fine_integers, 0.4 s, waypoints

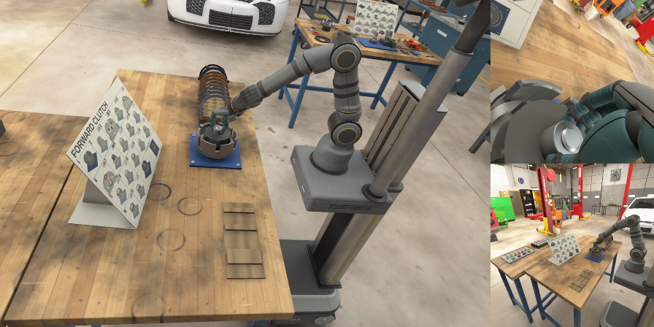R 481 -123 973, 1 -1 -100, 72 -69 1, 27, tips 13 19 104, 20 59 105, 4 59 105. Base. Camera 590 887 1660, -18 -75 -63, -98 9 17
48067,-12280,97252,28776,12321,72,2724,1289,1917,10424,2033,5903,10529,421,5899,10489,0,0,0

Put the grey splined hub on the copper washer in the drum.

48052,-12244,95982,28768,12313,80,1299,1626,4940,9231,1794,4244,10001,445,4494,9972,-1,-25,-1
